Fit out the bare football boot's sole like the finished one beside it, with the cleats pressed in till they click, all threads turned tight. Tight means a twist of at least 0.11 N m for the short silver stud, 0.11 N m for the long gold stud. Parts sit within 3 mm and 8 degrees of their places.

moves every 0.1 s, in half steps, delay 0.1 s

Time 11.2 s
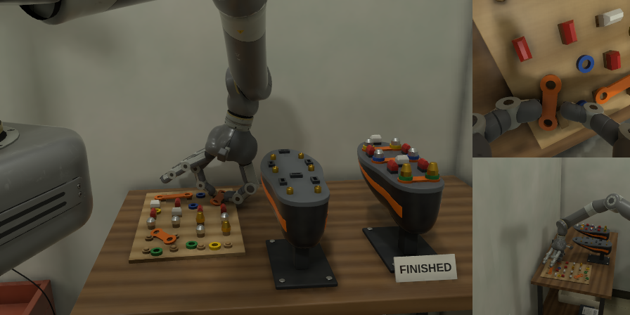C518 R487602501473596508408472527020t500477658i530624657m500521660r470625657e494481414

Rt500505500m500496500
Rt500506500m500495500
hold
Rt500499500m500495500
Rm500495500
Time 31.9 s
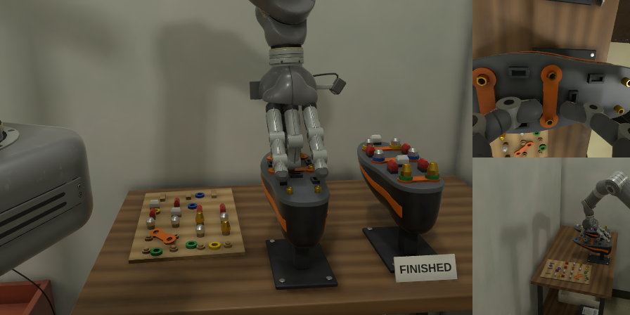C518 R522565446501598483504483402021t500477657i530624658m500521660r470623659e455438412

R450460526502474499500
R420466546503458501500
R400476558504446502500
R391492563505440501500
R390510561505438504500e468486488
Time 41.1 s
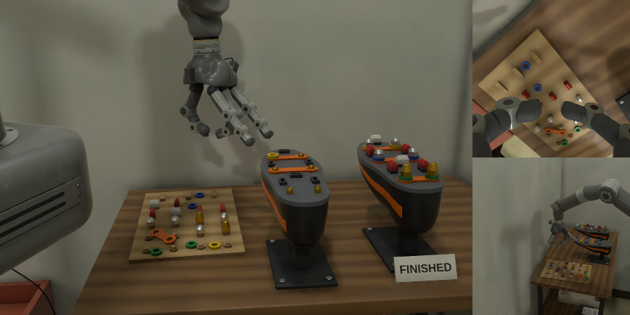C518 R481574501502600497569496428022t500476658i530624657m500522660r470621660e445456425

R466598538503538501500
R477580527503528501500
R491558512502514499500r500503497
R500532504
R503512501
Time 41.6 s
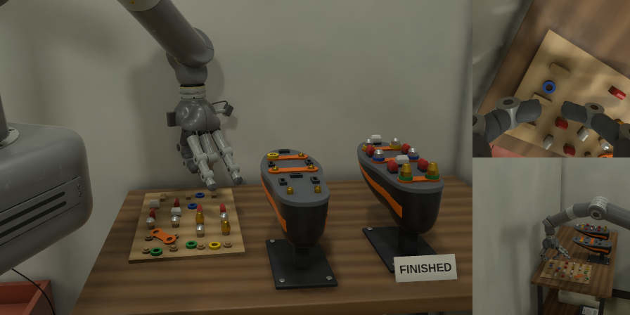C518 R476592507501600496552496415022t500476658i530624657m500522660r470620661e442473431

R502502499503500501500r500503497
hold
Rr500503497
R500508500r500503497
R500520500r500503497
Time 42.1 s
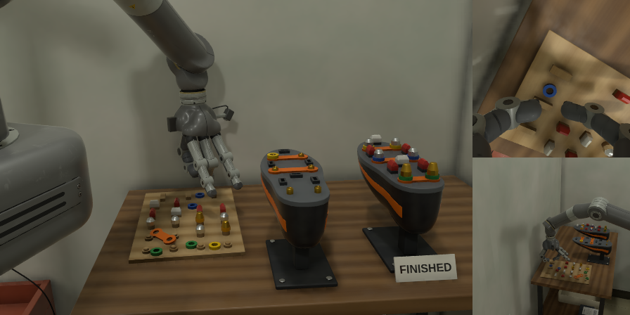C518 R476593507501600498552497415022t500476658i530624657m500522660r470618662e443473431

R500532500r500507494
R500538500
R500536500r500508493
R502526499r500503497
R502514499
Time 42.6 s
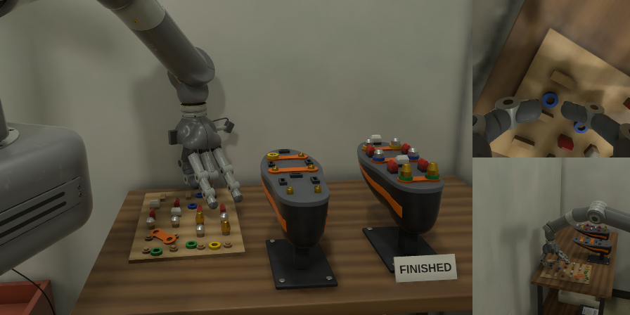C518 R476602507501600497552497415022t500476658i530624657m500522660r470625657e444479433

R500504500
hold
hold
Rt500505500m500495500
hold
Rm500495500
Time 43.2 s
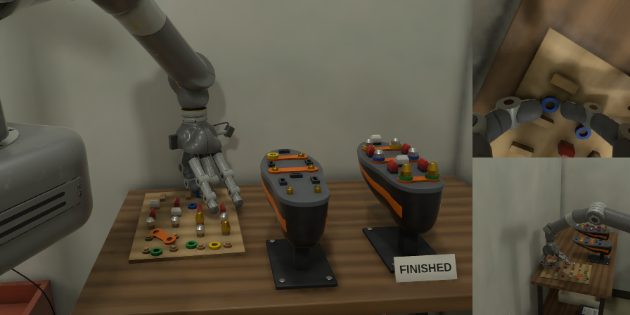C518 R476603507501600498552497415016t500479658i530624657m500518660r470625657e444479433

Rt500503500m500495500
Rt500499500m500498499r500499501
Rt500500499i500496504m500497498r500495505
Rt500502499i500494505m500496498r500493506
Ri500493505r500493506
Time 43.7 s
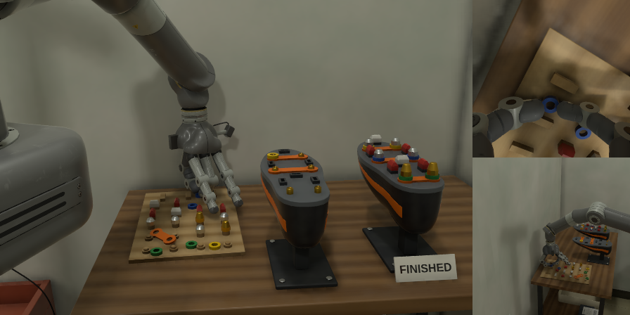C518 R476603507501600498552497415014t500480658i530620661m500517660r470620661e444479433

Ri500495504r500495504
Ri500494504r500496503
Ri500494504r500497502
R500490500
R500472500i500497502r500497502
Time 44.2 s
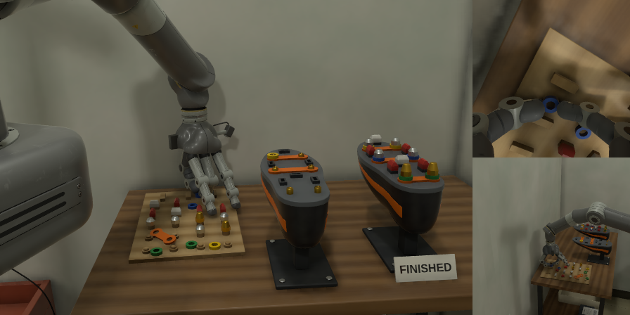C518 R476602507501600498552497415013t500480658i530612667m500517661r470614665e443479433

R506448494r500496502
R514432485499500498500e502440483
R524414474
R535400461
R544390452
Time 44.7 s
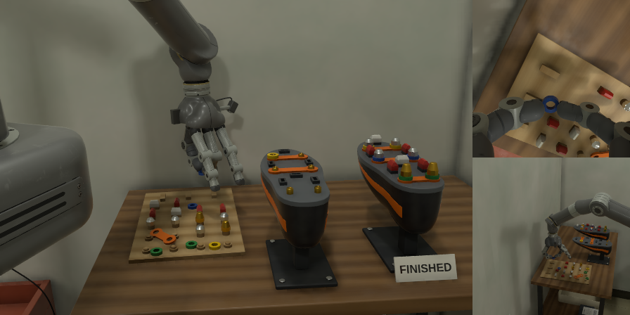C518 R481582502502600498552497415013t500480658i530610668m500517661r470610668e444461427

R546388448
R550394443
R556406438
R568432426
R582466414
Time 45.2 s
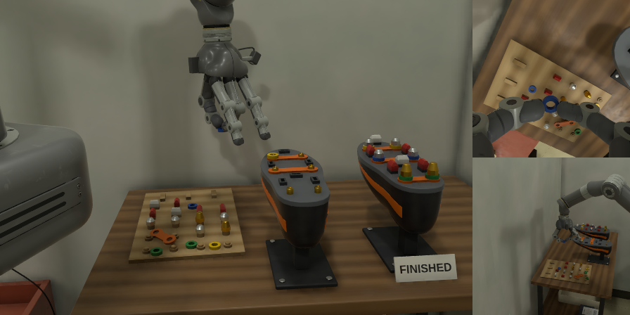C518 R496556485502600498552497415013t500480658i530610668m500517661r470610667e448439414

R588494405
R587508403
R587510403
R587512403
R584512410
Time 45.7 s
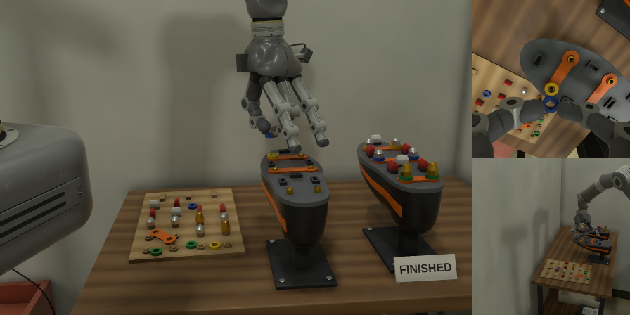C518 R520557459502600498552497415013t500480658i530610668m500517661r470610667e460431405

R574514420
R554520441
R525530472
R505528493
R500514500
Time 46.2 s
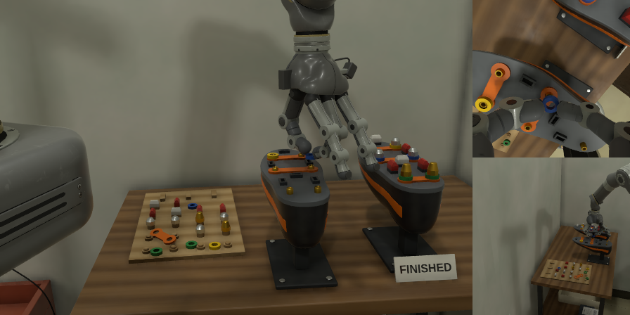C518 R532563446502600497552497415013t500480658i530610668m500517661r470610667e468432402

hold
R500500500
hold
hold
R500502500501498502500
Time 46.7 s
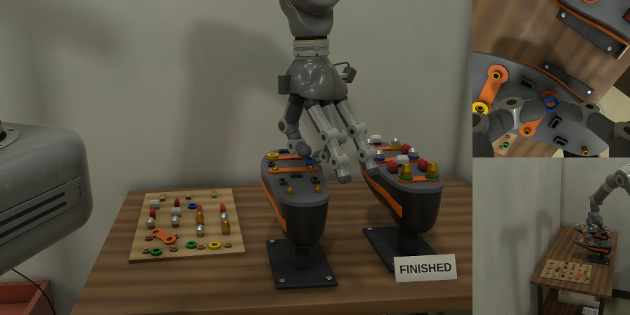C518 R532564446502600497552497415013t500480658i530610668m500517661r470610667e468433403

R500504500502498503500
R500504500502500503500
R498504501
R498506501504500502500
R500508500
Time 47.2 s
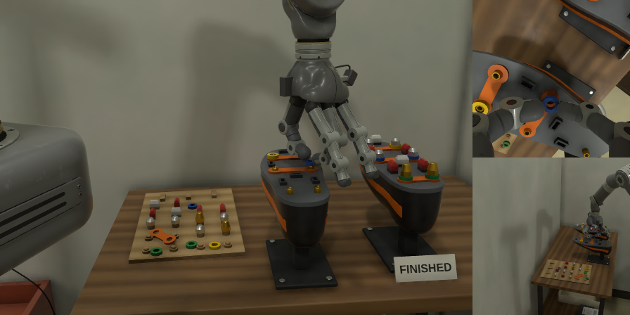C518 R531565446499600499553500415013t500480658i530610668m500517661r470610667e470433402

R502510499
R500508500
hold
R500500500
hold
